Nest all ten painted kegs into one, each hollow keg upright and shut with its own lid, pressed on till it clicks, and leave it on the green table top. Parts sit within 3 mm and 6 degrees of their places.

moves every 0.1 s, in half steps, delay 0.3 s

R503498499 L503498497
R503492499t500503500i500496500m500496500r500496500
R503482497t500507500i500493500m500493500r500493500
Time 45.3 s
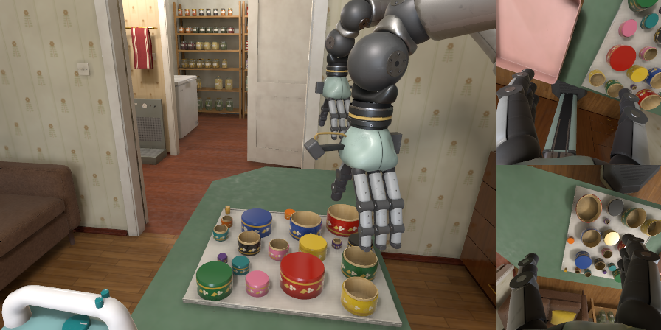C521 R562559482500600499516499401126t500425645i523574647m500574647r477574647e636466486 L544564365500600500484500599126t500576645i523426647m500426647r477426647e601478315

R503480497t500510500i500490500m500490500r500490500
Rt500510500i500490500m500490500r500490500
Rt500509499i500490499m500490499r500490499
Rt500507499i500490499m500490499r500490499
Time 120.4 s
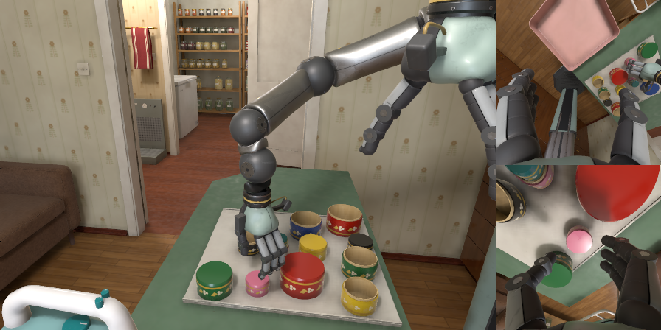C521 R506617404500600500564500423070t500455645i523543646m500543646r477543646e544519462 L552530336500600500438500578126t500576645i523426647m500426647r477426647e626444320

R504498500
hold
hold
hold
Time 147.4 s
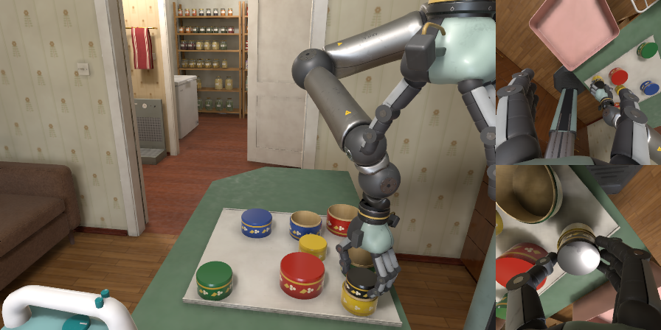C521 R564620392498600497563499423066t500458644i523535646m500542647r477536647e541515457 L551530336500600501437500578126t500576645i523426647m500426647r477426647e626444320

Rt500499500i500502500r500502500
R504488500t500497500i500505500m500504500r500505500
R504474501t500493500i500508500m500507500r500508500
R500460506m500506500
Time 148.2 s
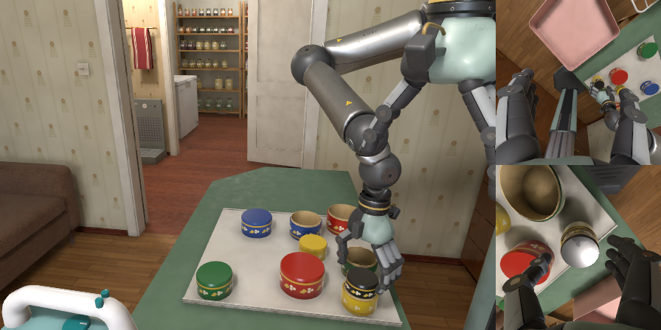C521 R564614393498600497563498423088t500447645i523552647m500552647r477553647e541513458 L551530336500600501437500578126t500576645i523426647m500426647r477426647e626444320

R459498613503500499500
R458498615
R462498612503500499500
R466504596
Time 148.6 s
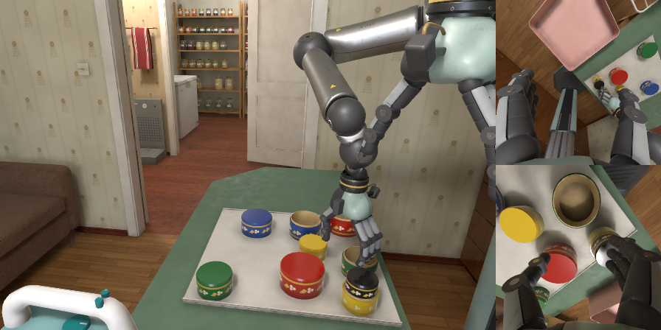C521 R557610411499600498563499423090t500445645i523553646m500553647r477553647e544505475 L551530337500600501437500578126t500576645i523426647m500426647r477426647e626444320

R473512573
R484524545
R493534519502500501500
R500528504
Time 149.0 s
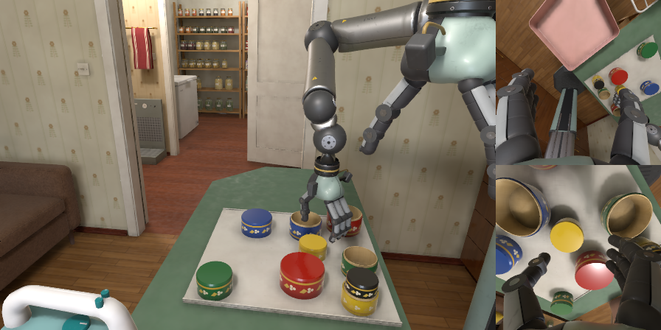C521 R548611434500600499563500423090t500445645i523553646m500553647r477553647e554497495 L552530337500600500437500578126t500576645i523426647m500426647r477426647e626444320

R503514499
R504506501
hold
hold
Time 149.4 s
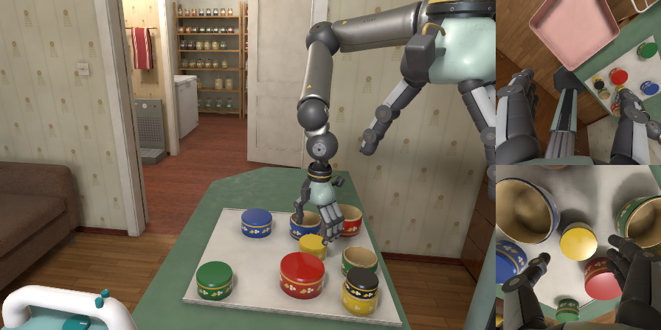C521 R546617438500600500564500423090t500445645i523553646m500553647r477553647e556498496 L551530336500600501437500578126t500576645i523426647m500426647r477426647e626444320

hold
R501506496
R501516496
R503534499
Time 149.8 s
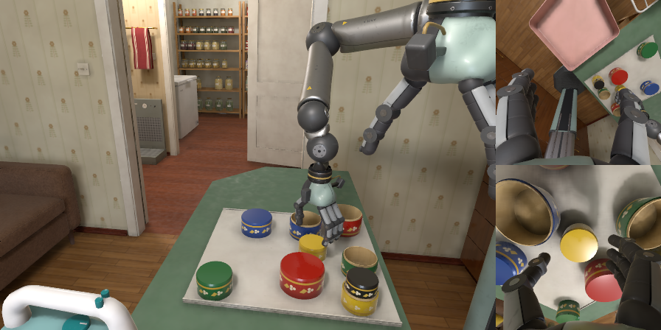C521 R546618438500600500563500423090t500445645i523553646m500553647r477553647e556498496 L552530337500600500438500578126t500576645i523426647m500426647r477426647e626444320

R502546501t500505500i500498500m500499500r500499500
R503538499i500495500m500495500r500495500
R503522499
R504510500t500501500i500499500m500499500r500499500
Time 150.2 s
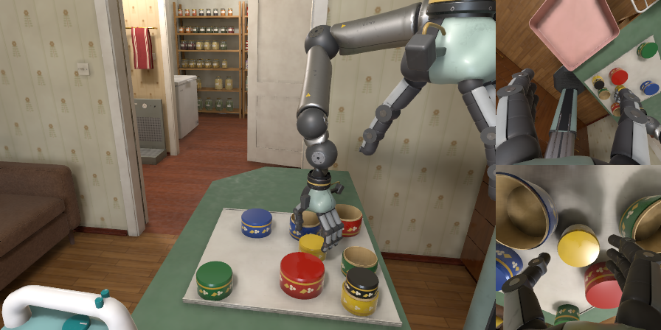C521 R546624438500600500564500423090t500445645i523553646m500553647r477553647e555500494 L552530336500600501437500578126t500576645i523426647m500426647r477426647e626444320

Rt500507500i500497500m500498500r500498500
Rt500500501i500499500m500499500
Rt500501500i500497500m500498500
Rt500508500i500493500m500493500r500494500
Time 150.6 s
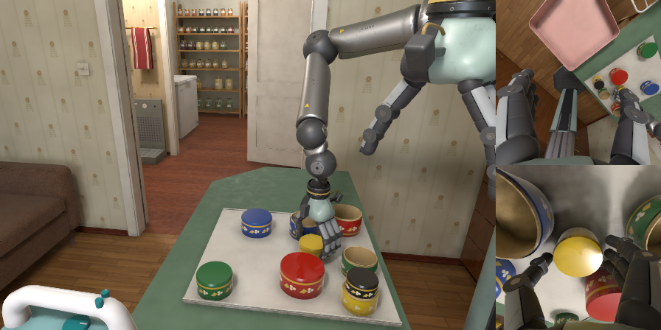C521 R546629438500600500564500423082t500449645i523549646m500549647r477549647e553503492 L551530336500600501438500578126t500576645i523426647m500426647r477426647e626444320

Rt500501500i500497500m500497500r500497500
Rt500503500i500495500m500495500r500495500
Rt500496500i500495500m500500499r500494500
Rm500501500r500495500
R502498501i500495500m500501500r500495500
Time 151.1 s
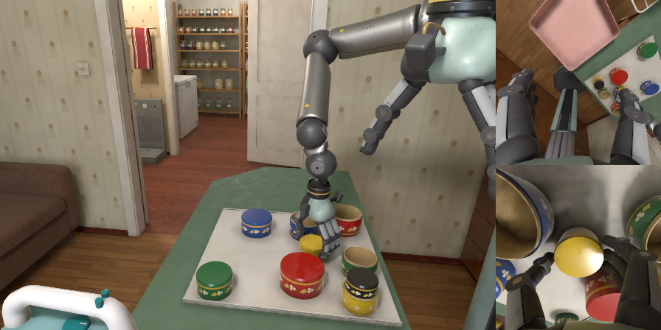C521 R546629438500600500564500423074t500454645i523544646m500546647r477545647e553503492 L551530336500600501437500578126t500576645i523426647m500426647r477426647e626444320

Ri500495500r500495500
Rt500503500i500499500m500499500r500499500
Rt500514499i500495499m500493500r500495499
Rt500524498i500491499m500487500r500490499
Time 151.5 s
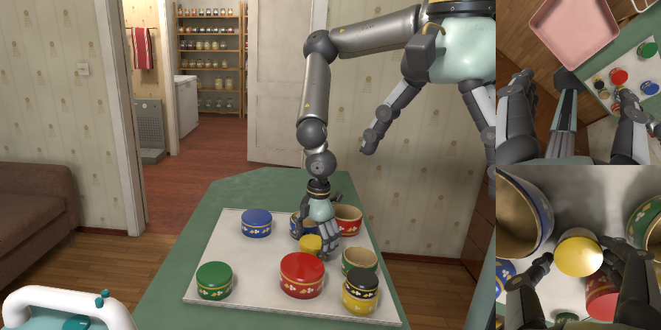C521 R546629438500600500564500423078t500451645i523539646m500546646r477540647e553503492 L552530336500600501437500578126t500576645i523426647m500426647r477426647e626444320

Rt500527496i500487498m500486499r500487498
Ri500487498r500486498
Rt500527495i500484498m500484499r500484498
Rt500526495
hold
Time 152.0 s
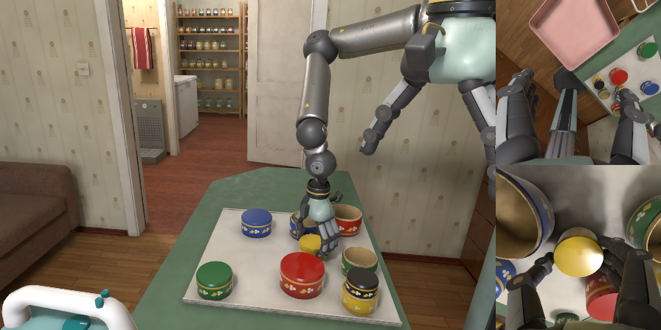C521 R546629438500600500563500423071t500455645i523537646m500544647r477538647e553503492 L552530336500600501437500578126t500576645i523426647m500426647r477426647e626444320

hold
R503486499
R503470499
R506444490
R512422477
R523410447
R535414417e469494460
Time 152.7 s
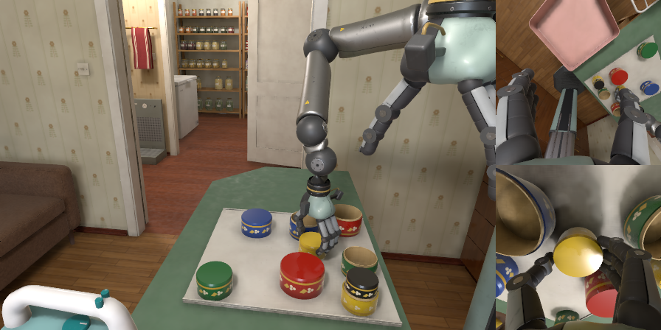C521 R546626438500600500563500423070t500455645i523536647m500543647r477537647e554502493 L551530336500600501437500578126t500576645i523426647m500426647r477426647e626444320

R542438396
R542462385
R544484384
R545494389
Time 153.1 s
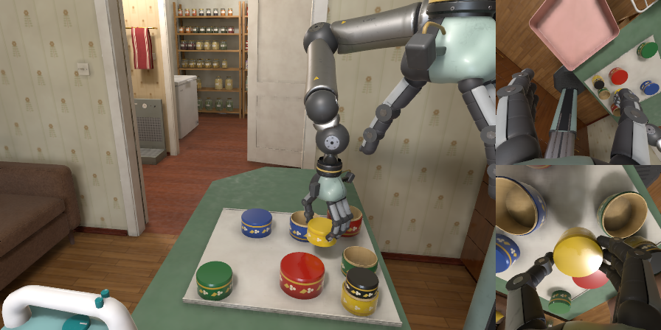C521 R551608427499600499564500423070t500455645i523536647m500543647r477537647e552498492 L552530337500600500437500578126t500576645i523426647m500426647r477426647e626444320

R541498404e467518388
R534498425e476500404
R521498452e485492436
R510500480
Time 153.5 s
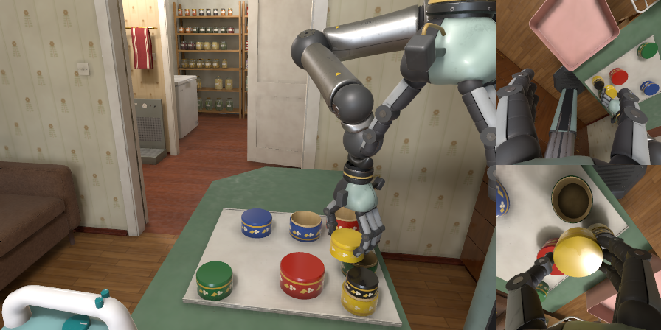C521 R560604403500600500563500423070t500455645i523536647m500543647r477536647e541505468 L551531336500600501437500578126t500576645i523426647m500426647r477426647e626444320

R505504498
R504508501
R502510501
R503508499
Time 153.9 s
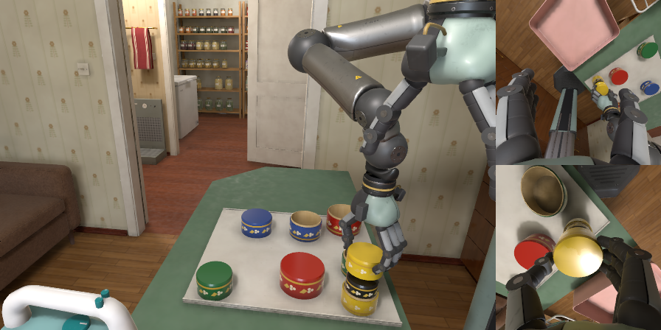C521 R564604392499600500564501423070t500455645i523536647m500543647r477537647e538504454 L552530336500600501438500578126t500576645i523426647m500426647r477426647e626444320

hold
hold
hold
R502498501
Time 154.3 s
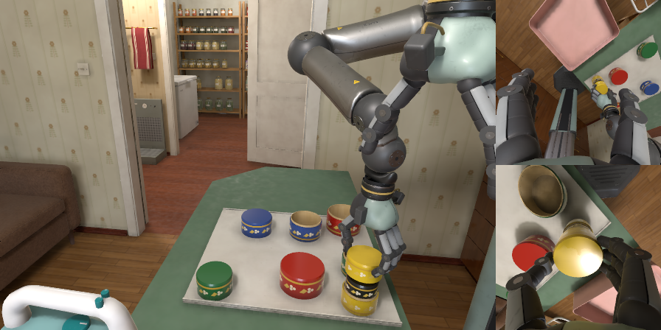C521 R564606392500600500563500423070t500455645i523536647m500543647r477536647e538505454 L551530337500600500437500578126t500576645i523426647m500426647r477426647e626444320

hold
hold
R502504501498500499500
R501510503
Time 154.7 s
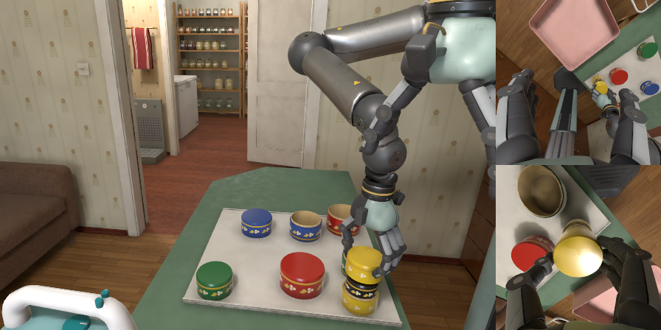C521 R564606392500600500564500423070t500455645i523536647m500543647r477536647e538506454 L552530336500600501437500578126t500576645i523426647m500426647r477426647e626444320

R500516504
R502522501
R504530500
R504534501
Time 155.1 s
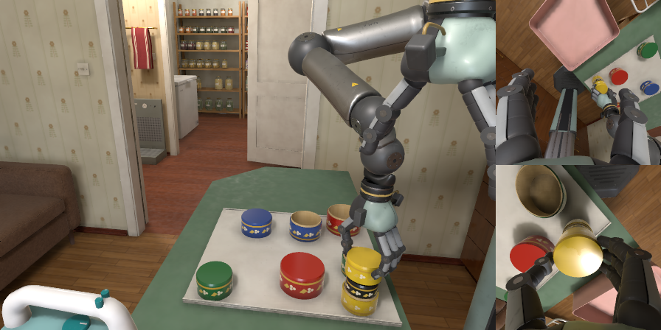C521 R564607392500600499564499423070t500455645i523536647m500543647r477536647e538506455 L552530336500600501437500578126t500576645i523426647m500426647r477426647e626444320

R502530501
R502524501
R503516499
R504512500
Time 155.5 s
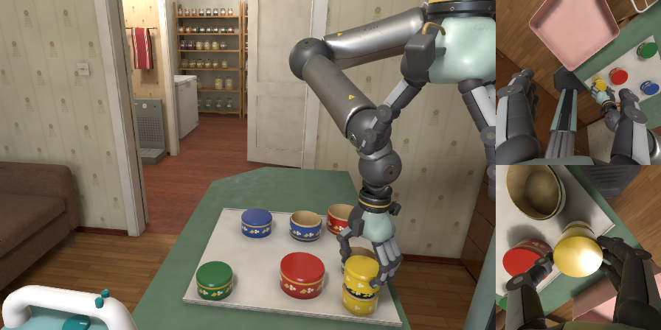C521 R564614392500600499564499423070t500455645i523536647m500543647r477537647e539509454 L552530336500600501437500578126t500576645i523426647m500426647r477426647e626444320

R503510499
R502510501
R502516501
R502520501
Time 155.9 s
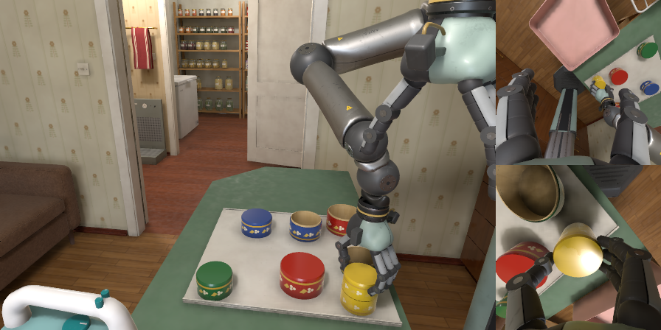C521 R564618392500600499564499423070t500455645i523536647m500543647r477536647e540512454 L552530336500600501437500578126t500576645i523426647m500426647r477426647e626444320

Rt500528495i500487498r500487498
hold
hold
R504510501
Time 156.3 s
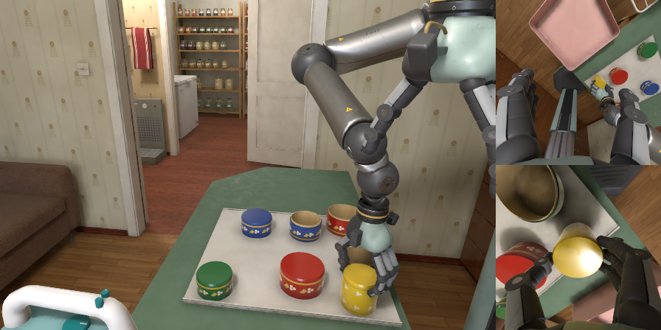C521 R564619392500600499564499423070t500455644i523535646m500543647r477536647e540512454 L552530337500600500437500578126t500576645i523426647m500426647r477426647e625444321

R504498501
R504474501
R504446501
R508424512e493460519
R515420532500500500500e497456535
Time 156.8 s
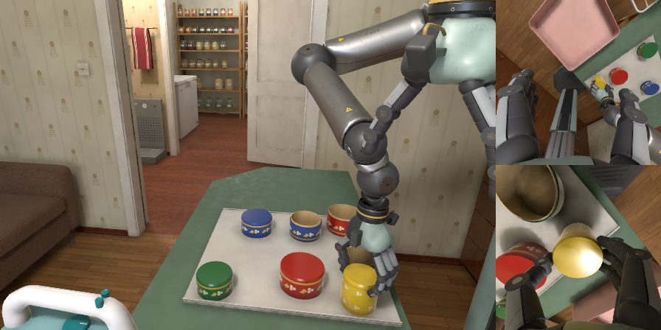C521 R564619392500600499564499423070t500455644i523536646m500543647r477536647e540512454 L552531336500600501437500578126t500576645i523426647m500426647r477426647e625444321

R526436564e506462565
R533460595e521474592
R534480602e530480603
R532492592e533480589
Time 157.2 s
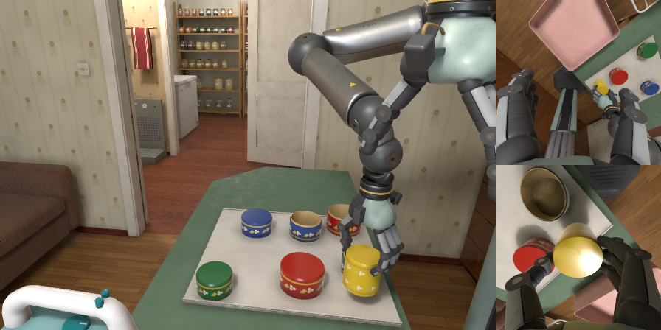C521 R565605395500600499564499423070t500455644i523536646m500543647r477536647e539505459 L551530336500600501438500578126t500576645i523426647m500426647r477426647e626444320

R523498556e523488556
R512498524
R507504505
R503510499
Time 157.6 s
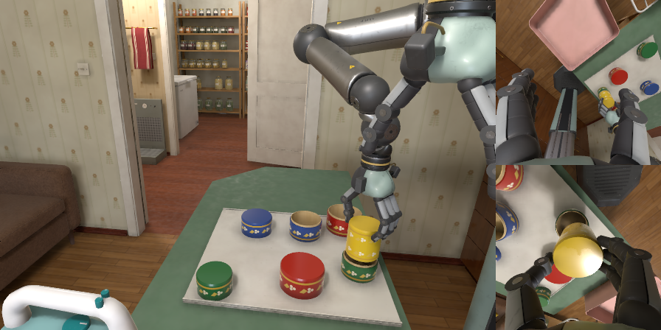C521 R571600416500600499564499423070t500455644i523536646m500543647r477536647e545500480 L552530337500600500438500578126t500576645i523426647m500426647r477426647e626444320

R502510501
R501506503
R504502501
hold
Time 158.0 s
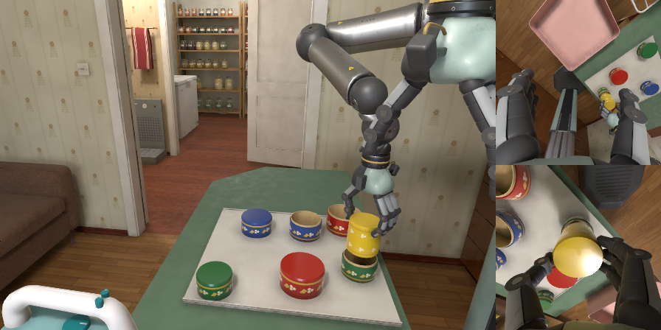C521 R572601419500600499564499423070t500455644i523536646m500543647r477536647e547500482 L552530336500600501437500578126t500576645i523426647m500426647r477426647e626444320

hold
hold
hold
hold
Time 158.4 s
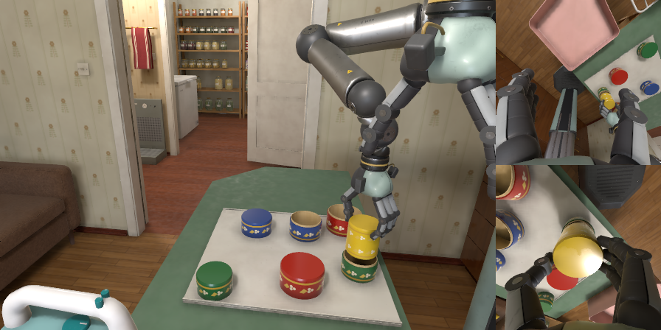C521 R572602420500600499564499423070t500455644i523536646m500543647r477536647e547500482 L552530337500600500438500578126t500576645i523426647m500426647r477426647e626444320

hold
R503504499
R501510498
R501518498
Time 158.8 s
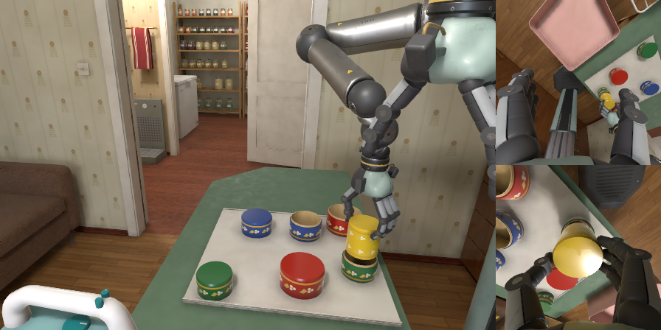C521 R572602419500600499564499423070t500455644i523536646m500543647r477536647e547500482 L551530336500600501437500578126t500576645i523426647m500426647r477426647e626444320

R503524499
R503532499497500501500
R502536501
R504538501
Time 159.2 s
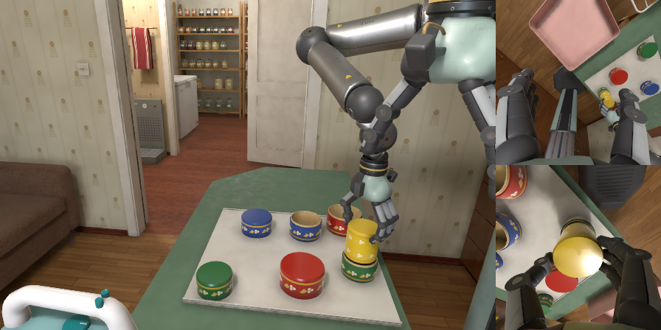C521 R572606419501600499564499423070t500455644i523536646m500543647r477536647e547501482 L552530336500600501437500578126t500576645i523426647m500426647r477426647e626444320

R504536500
R503526499
R503514499
hold
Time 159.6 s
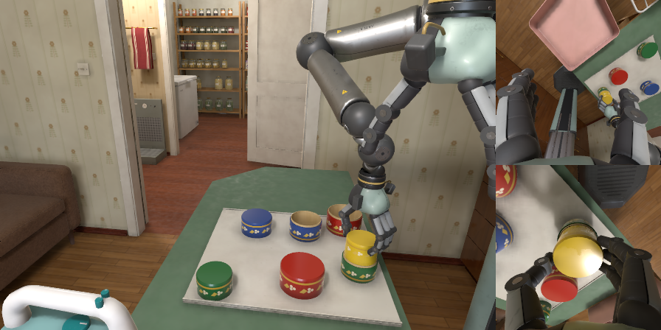C521 R572614419500600498563498423070t500455644i523536646m500543647r477536647e547505481 L552530337500600500437500578126t500576645i523426647m500426647r477426647e626444320

hold
hold
R502500501t500514499i500493499m500492499r500493499
Rt500501500i500499500m500500501r500499500
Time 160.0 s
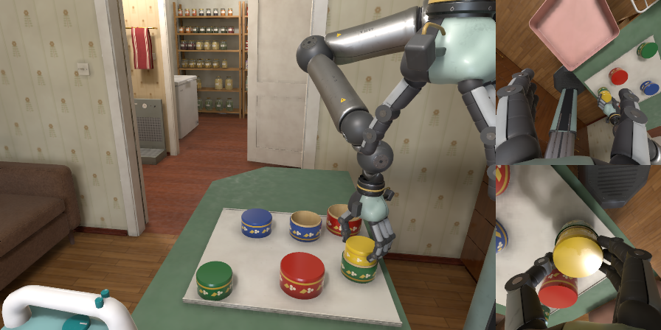C521 R572617419500600498564498423070t500455644i523536646m500543647r477536647e547507480 L551530336500600501437500578126t500576645i523426647m500426647r477426647e626444320

Rt500499500i500501500m500501500r500501500
hold
Rt500499500i500501500m500501500r500501500
Ri500501500m500501500r500501500
Rt500495500i500505500m500505500r500505500
Rt500492500i500513500m500508500r500513500
Ri500513500r500514500
Rt500497501i500508500m500503500r500508500
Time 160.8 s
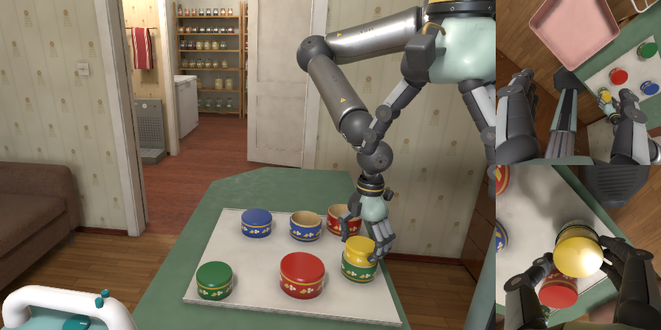C521 R572618419500600498564498423075t500453644i523539647m500546647r477539647e547507480 L552530336500600501437500578126t500576645i523426647m500426647r477426647e626444320

R503496499t500501501i500502500m500499500r500501500
R503484499t500499501i500503500m500502500r500502500
R501470498t500495500i500506500m500506500r500506500
R491456496t500493500i500507500m500507500r500507500
